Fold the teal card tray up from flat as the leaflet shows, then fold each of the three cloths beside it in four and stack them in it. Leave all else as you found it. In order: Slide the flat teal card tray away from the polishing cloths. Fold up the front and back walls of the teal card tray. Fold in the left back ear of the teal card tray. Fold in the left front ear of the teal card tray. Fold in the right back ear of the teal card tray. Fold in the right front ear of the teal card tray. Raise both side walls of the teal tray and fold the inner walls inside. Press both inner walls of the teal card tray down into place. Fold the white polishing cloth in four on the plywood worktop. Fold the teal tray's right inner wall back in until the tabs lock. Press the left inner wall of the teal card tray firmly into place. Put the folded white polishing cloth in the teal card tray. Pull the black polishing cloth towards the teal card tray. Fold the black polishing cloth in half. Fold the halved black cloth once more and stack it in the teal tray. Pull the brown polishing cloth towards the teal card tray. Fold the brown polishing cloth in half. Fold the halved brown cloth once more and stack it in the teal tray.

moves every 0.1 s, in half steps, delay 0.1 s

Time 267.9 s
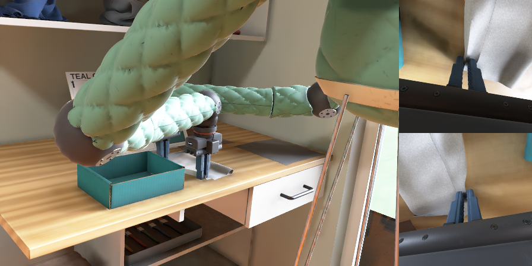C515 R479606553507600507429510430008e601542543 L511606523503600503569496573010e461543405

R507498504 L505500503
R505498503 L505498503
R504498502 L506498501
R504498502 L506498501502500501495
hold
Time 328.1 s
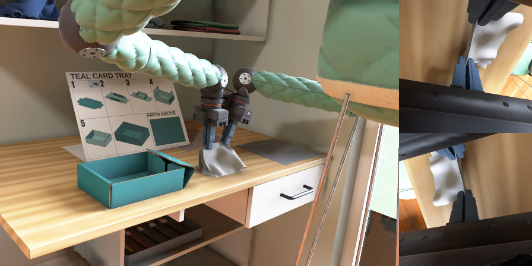C515 R525590558475594477434500575002e660542536 L512591546500600500566500425003e452502440

R471524532 L469526531
R471524532e448518499 L469526531
R469526531 L470526529
R469528531 L470526529e533508527
R471524532 L469524531
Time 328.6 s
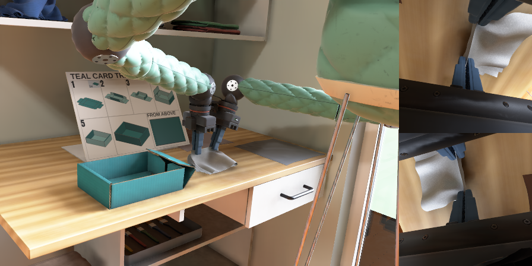C515 R517598567475594477434501575002e649545537 L504599555500600500566500425003e457504444

R469522533 L466522534
R473514529 L473516529
R480506521 L480508521
R490502510 L488502509
hold
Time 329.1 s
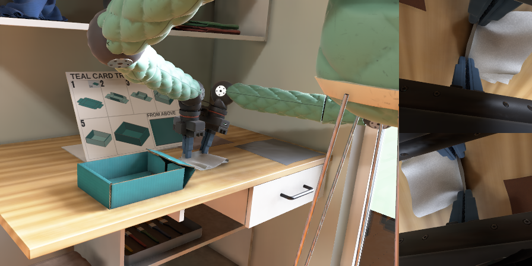C515 R511603575475594477434500575002e642546538 L497604563500600500566500425003e462505448

hold
hold
R500498500500500500510 L501496498500502500510
L498498499500502500508
R497496501502500501522 L497498501500500500520
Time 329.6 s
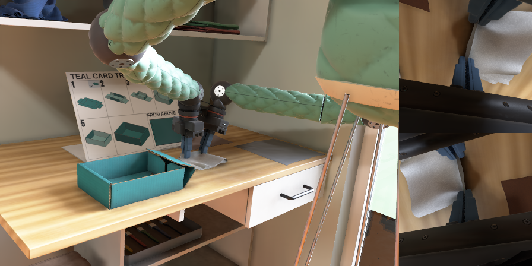C515 R510603576474594477434500575003e641546538 L497604564500600500566500425003e463506448

R496496503 L496496503
R495496502 L496494503
R497496501
hold
hold
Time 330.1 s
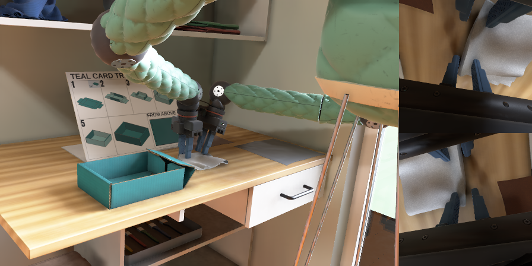C515 R509603577474594478434500575024e640546538 L496604565500600500566500425023e463505449

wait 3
R497488501 L497488501
R495476502 L496476503
R494460503 L494460503
R496450503 L495450502e500478513
R497450501 L495450497
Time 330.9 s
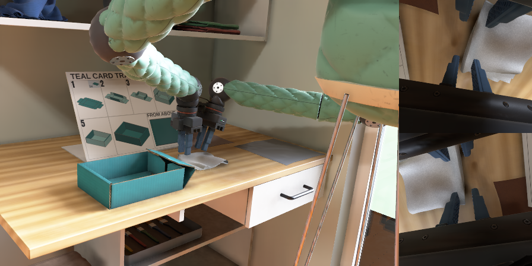C515 R508598578474594478434500575024e640545540 L494599566500600500566500425023e461502449

R502456496501500498504 L494456490
R506454489502506496500 L490456476500494500500
R507450483503514495512 L483448464500486500500
R510450473504524493500 L478450447500478500500
R509458462507530490506 L477458433500472500503e453488456
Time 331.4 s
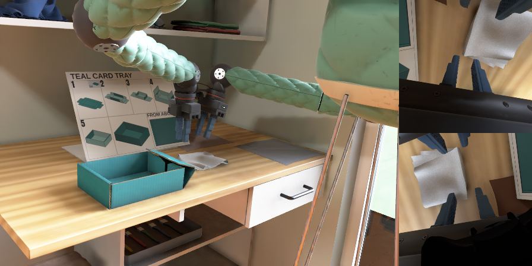C515 R509587577475595480437500578036e641543542 L492588562500600500569500428023e454497445

R507468458506530489500 L476468426500470500500
R502474458506532489505 L473470424500468500500
R500480459503532490500 L471480427500466500500
R496484457502532492505 L468482428498464499500
R493484458499534493500 L467486430498464499500e466502445
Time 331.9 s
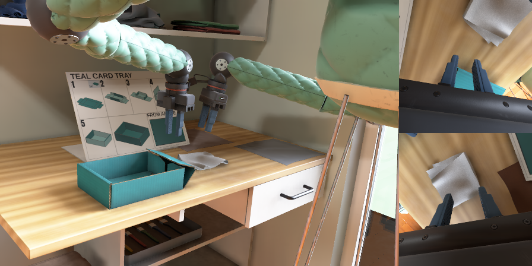C515 R510579567480598491462500592047e643545540 L485580544499600501587501450026e439495429

R490484456499534493505 L465486431500466500500e468500446
R486486454501534494500e462528473 L465486431500466500500e470502443
R485488451502534492505e459530471 L465488431500466500503e472506442
R485488451502532492500 L464490433500466500500e474506443
R483490452501532494505 L463490434499464497500e477506442
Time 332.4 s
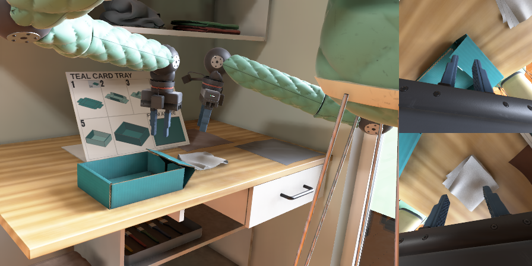C515 R507576555484599498492501600062e637551533 L476577526499600501598501480029e428495411

R481492451501534494500 L463492434499464497500
R479492450499534493505 L463492434500466500500
R478494452499532493500 L463494434500466500500
R477496451499532493504e450512487 L460494435500466500500
R474498447499532493500e458494511 L460498435500466500500
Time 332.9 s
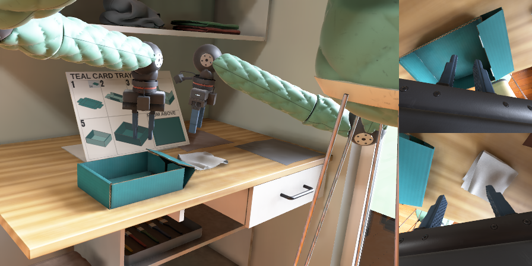C515 R502575543490600502523501597072e627558525 L466575509500600501599500512029e421496393

R472498446498534495505e459484526 L458500434500466500500
R471498444497534496500e458480527 L456506433498464499500e487502436
R468498442497534496504e454480525 L456508433500464500500e490502438
R466500441497534496500e449480523 L456512433500466500500e493504437
R464502440496534495504e446480521 L456516433500466500500
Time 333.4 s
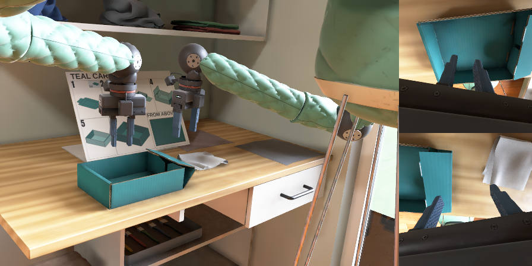C515 R494575529496600503551500586085e618555530 L454576493500600501590500543029e417496374

R467500443496530495500e446482516 L460516440500468500500
R469500452497526496500e450486509 L468514451500474500500
R477500463498520499500e460492506 L475510462500480500500
R486500476498514499500e470494504 L483508473500486500500
R495500488e481496501 L494502485500492500500
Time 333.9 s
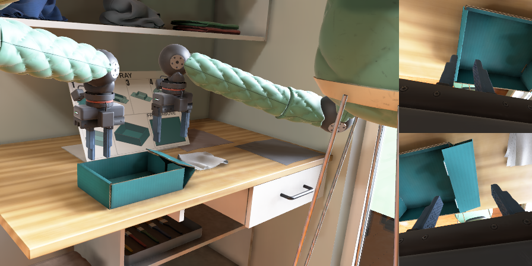C515 R485576516500600501572499570089e607551534 L444581478500600501576499565029e416497358

L500498496
hold
hold
hold
hold
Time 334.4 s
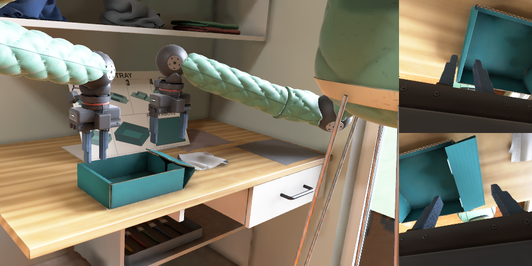C515 R484576514500600500574500568089e605551534 L443582477500600501574499568029e416497356

L502498501
R504498502 L503498504
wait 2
L503496499
hold
L503504499499500502497
